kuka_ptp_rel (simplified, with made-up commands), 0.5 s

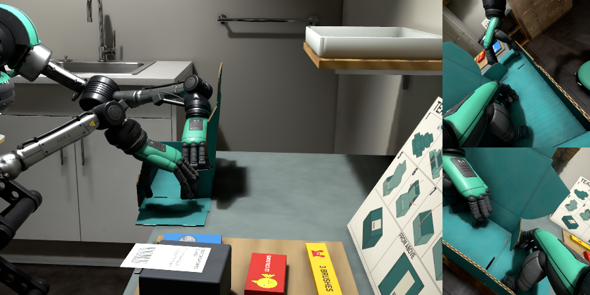R joints 34 47 -33 119 36 -67 45, 522 -151 834, 6 22 -97, 99 8 8, 70, tips 15 4 124, 21 89 125, 4 90 125, -13 90 122, -28 91 108. L joints 61 17 -44 70 75 -82 -57, 562 26 817, 1 0 -100, 2 100 0, 58, tips 15 -11 125, 21 -83 125, 4 -83 125, -13 -84 121, -27 -83 111. Torso joints 206. Base. Camera 620 -1309 1245, 1 97 -26, 100 -1 1

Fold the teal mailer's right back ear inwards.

R: PTP_REL {A1 2.08, A2 -6.16, A3 -2.37, A4 -2.83, A5 -0.14, A6 1.42, A7 -0.16}
R: GRIP(69.5)
L: GRIP(61.7)
L: SET_index({index_x 0.9, index_y -0.3, index_z -0.1})
